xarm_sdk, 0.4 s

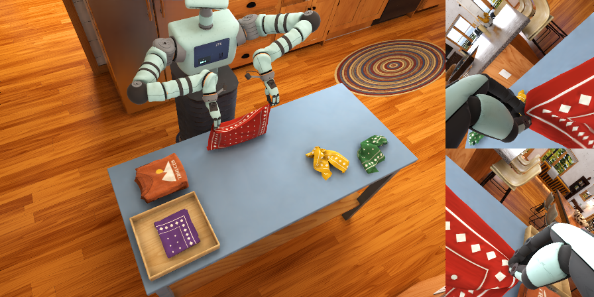R 449 -140 1064, 10 -2 -99, 97 -21 10, 0, tips 13 39 101, 17 45 104, 4 46 104. L 458 132 1095, 9 2 -100, -98 -17 -9, 0, tips 13 -38 101, 16 -46 104, 3 -45 103. Base. Camera 1203 -503 2098, -50 27 -82, 43 90 3
right.set_servo_cartesian([449.0, -140.3, 1063.9, 174.2, 0.0, 78.0])
right.set_gripper_position(0)
right.move_thumb(12.6, 38.9, 101.4)
right.move_index(16.8, 44.7, 103.7)
right.move_middle(3.7, 46.4, 104.0)
left.set_servo_cartesian([458.3, 131.9, 1094.9, -174.6, 0.1, -80.1])
left.set_gripper_position(0)
left.move_thumb(12.8, -37.6, 101.4)
left.move_index(16.4, -45.6, 103.8)
left.move_middle(3.4, -44.9, 102.8)
base.move(0.0, 0.0, 0.0)

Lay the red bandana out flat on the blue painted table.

right.set_servo_cartesian([476.9, -139.8, 1034.3, 174.0, -0.1, 78.1])
right.move_thumb(14.6, 49.3, 96.6)
right.move_index(16.6, 35.8, 99.7)
right.move_middle(3.3, 43.0, 102.7)
left.set_servo_cartesian([491.7, 132.1, 1064.3, -174.4, -0.1, -80.1])
left.move_thumb(15.2, -48.1, 96.3)
left.move_index(16.5, -35.8, 99.7)
left.move_middle(3.5, -43.6, 101.9)
